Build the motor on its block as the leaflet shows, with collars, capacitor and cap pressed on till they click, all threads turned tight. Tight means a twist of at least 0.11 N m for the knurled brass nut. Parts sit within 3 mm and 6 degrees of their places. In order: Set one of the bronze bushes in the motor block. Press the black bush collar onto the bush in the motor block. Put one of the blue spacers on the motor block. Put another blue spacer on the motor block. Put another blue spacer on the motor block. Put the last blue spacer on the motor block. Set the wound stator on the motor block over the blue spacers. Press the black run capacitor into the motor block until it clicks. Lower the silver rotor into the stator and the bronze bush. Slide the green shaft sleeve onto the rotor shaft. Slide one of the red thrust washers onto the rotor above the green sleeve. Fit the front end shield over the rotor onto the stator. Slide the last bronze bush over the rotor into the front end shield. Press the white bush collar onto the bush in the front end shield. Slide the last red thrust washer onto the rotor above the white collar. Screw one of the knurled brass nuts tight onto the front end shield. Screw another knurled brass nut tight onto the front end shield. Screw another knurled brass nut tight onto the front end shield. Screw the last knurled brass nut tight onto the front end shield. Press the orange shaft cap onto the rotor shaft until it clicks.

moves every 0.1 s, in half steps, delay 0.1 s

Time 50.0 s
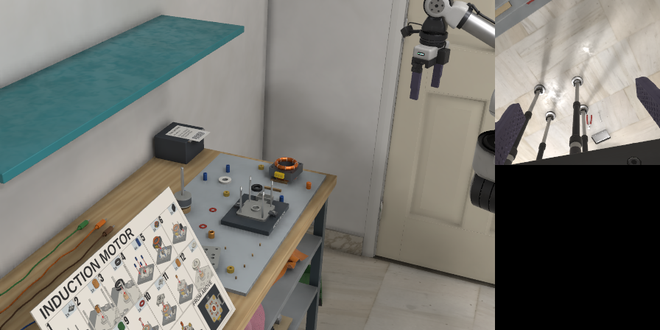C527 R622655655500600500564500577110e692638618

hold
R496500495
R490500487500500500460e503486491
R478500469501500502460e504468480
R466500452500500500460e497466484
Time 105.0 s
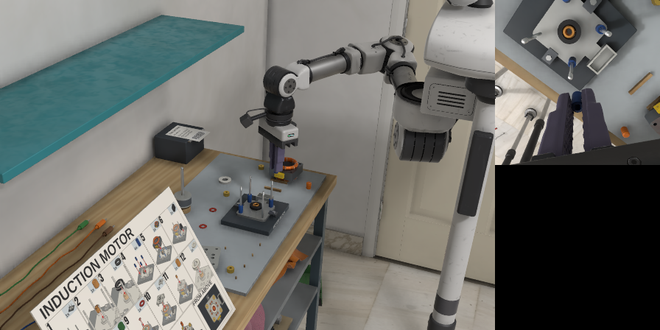C527 R523696620500600501463499593010e597632669

R476506450498584500500e446472488
R478508454498578500500e450474486
R480508460498566500500
R486508472500548500500
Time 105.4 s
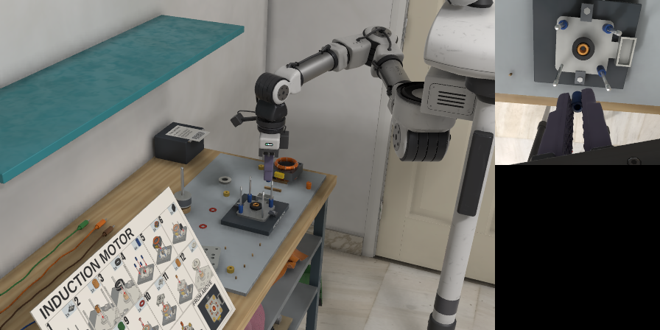C527 R518697610500600500521500598010e586627666

R492508484500530500500
R496506494500514500500
R498504498
hold
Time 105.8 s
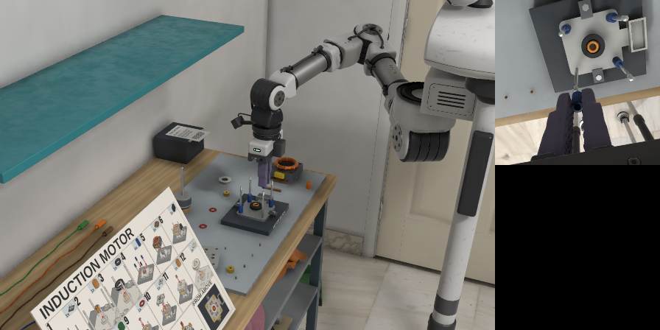C527 R516698607500600500539500592010e583626666

hold
hold
R500502500
R498504498
R498508498
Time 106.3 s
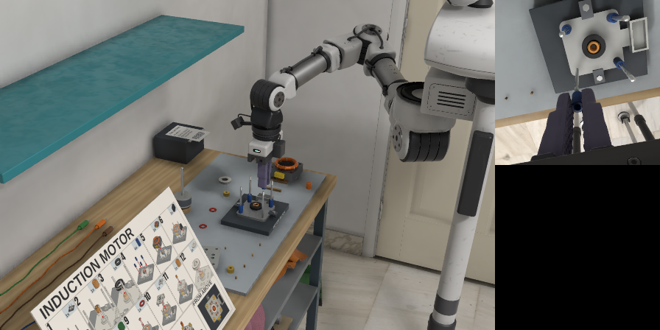C527 R516699607500600500539500592010e583627666

R498512500
R500514500
R500512500
R500508500
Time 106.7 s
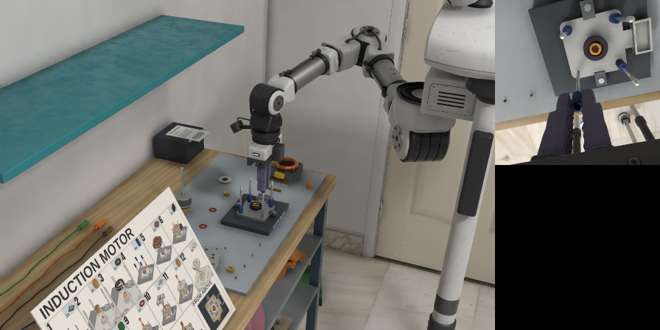C527 R516702606500600500539500592010e582628666

hold
hold
hold
R500518500
R500536500
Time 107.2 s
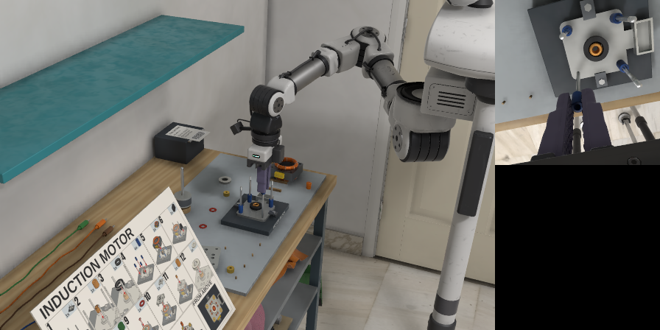C527 R516703606500600500539500592010e582629666

R500554500e490522504
R500562500e488524504
R500560500e488526504
R500548500e488526502
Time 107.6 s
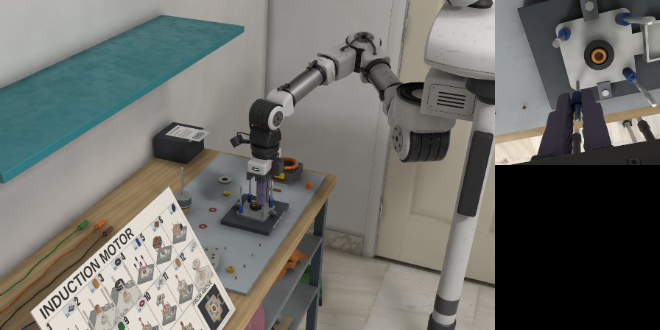C527 R516714606500600500539500592010e579634667

R500532500e496516504
R500518500
hold
hold
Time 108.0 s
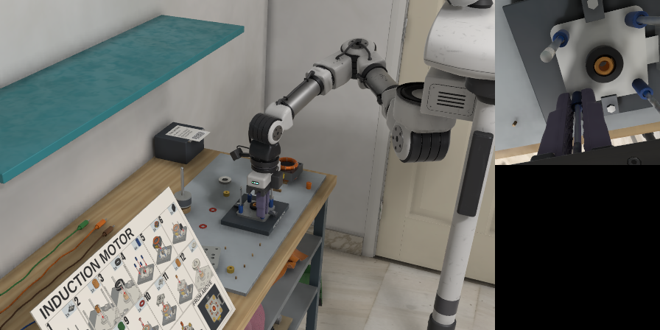C527 R516720607500600500539500592010e578637667

R500504500498500500507
hold
hold
hold
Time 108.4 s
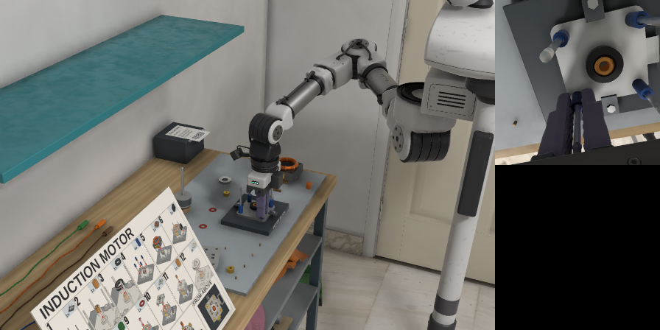C527 R516720607500600500539500592014e578637667

hold
hold
R500494500
R500478500
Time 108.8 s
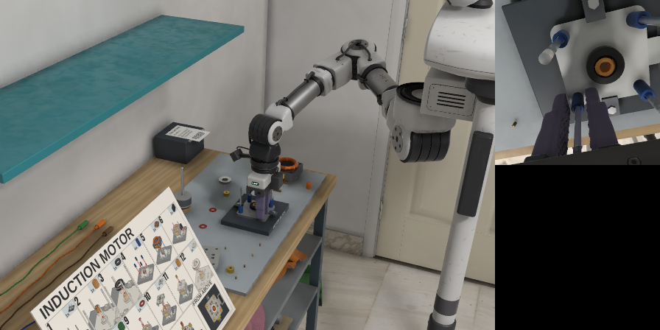C527 R516720606500600500539501592017e578637667

R500458500
R500442500
R500434500e514460494
R500434500e512460492
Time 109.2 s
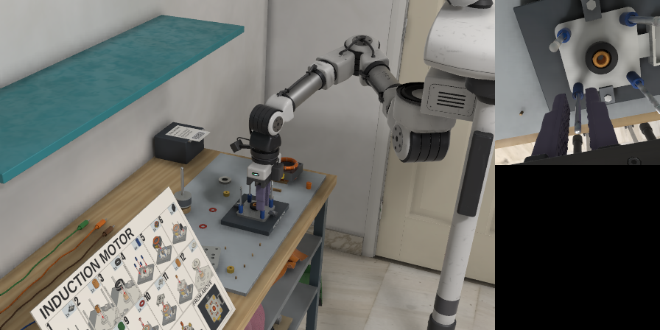C527 R516711606500600499539501592017e581631667

R500440502502502500540
R504456512502508500540
R506470524500518500540
R512484546498534498540
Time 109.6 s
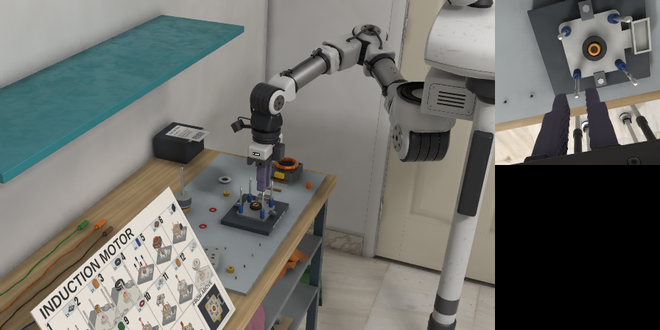C527 R516699608499600500542500591027e585626666

R520494568500550498540
R526502586500562500540e580490504
R528508598500572500527e584490500
R528514602500576500500e578494498
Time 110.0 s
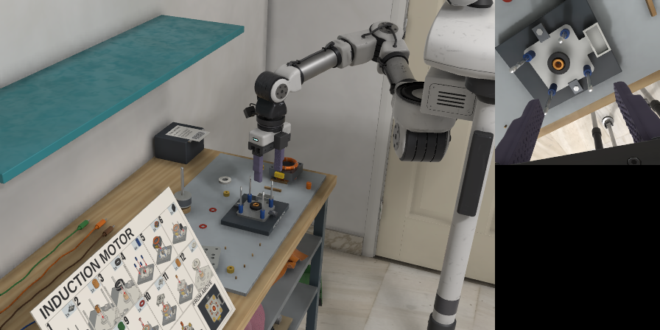C527 R521698623500600500574500568085e601624667

R528518604500576500500e570498496
R528520604500574500500e562500494
R528524602500574500500e552504494
R528526602500574500500e544504494
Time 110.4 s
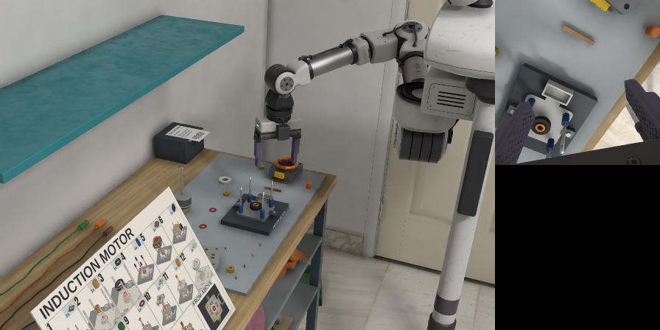C527 R527702646500600500598500518090e614625666

R528528600500574500500
R526526592500568500500
R522524580500558500500
R516522556502540498500
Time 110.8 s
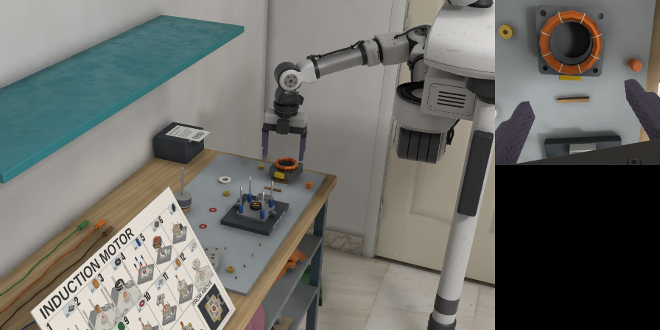C527 R533708666499600499594500466090e621627665

R508518534502524498500e502500500
R502512516500512500500
R500506504
hold
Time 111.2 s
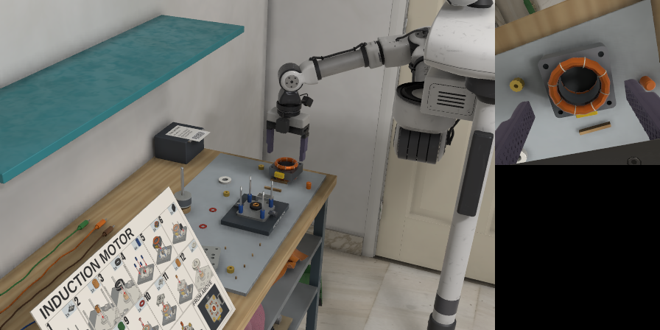C527 R535711672500600499587500451090e621628666

hold
R500500500
hold
R500504500
R502518500
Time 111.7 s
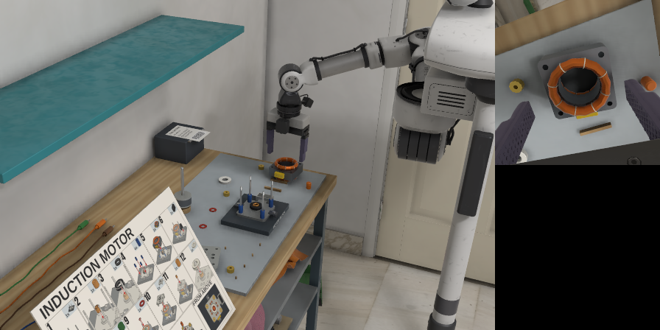C527 R535712672500600500587500451090e622628666

R502536500
R502544500
R500542498
R500532500
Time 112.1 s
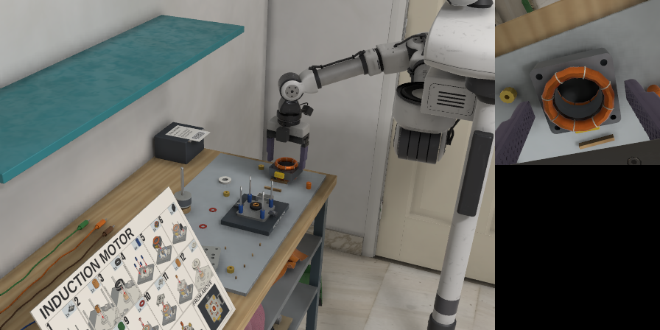C527 R535720672500600500587500451090e621633667

R500520500
R502510500e498498500
hold
hold
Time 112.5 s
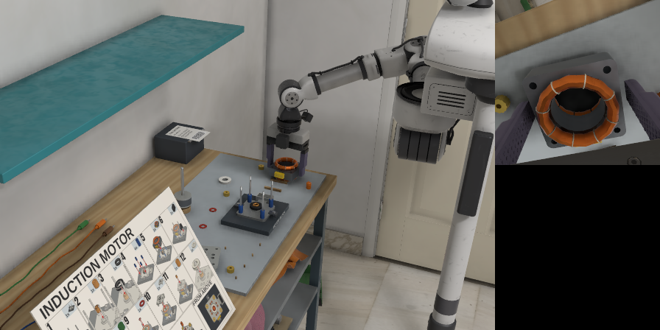C527 R535723672500600500587500451090e620634667

R500500500500500500474
hold
hold
hold
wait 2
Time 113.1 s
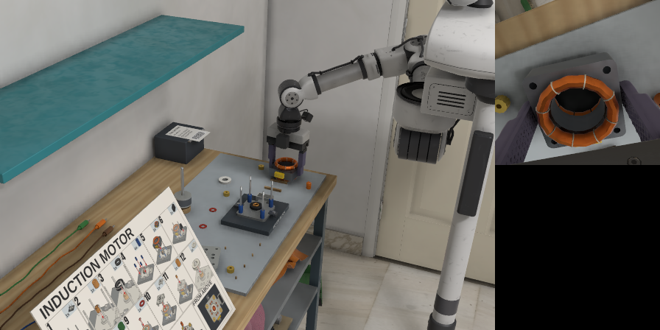C527 R535723672500600500587500451076e620634667

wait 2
R500486500
R500470498500498500500
R496456492500492500500
R492446480502482500500
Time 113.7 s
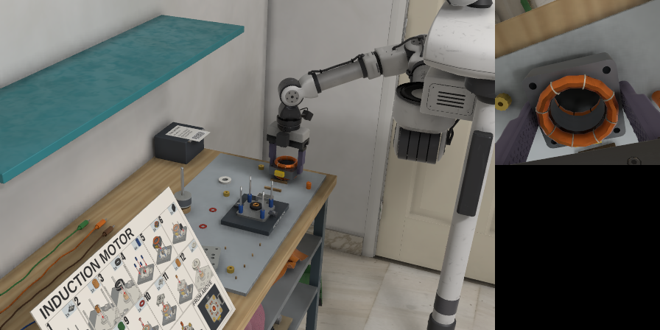C527 R535719672500600500588500452076e621632667

R484444460502466500500
R476444442500450500500e484474496
R470446426500436500500e474476498
R466448416500428500500e466480500
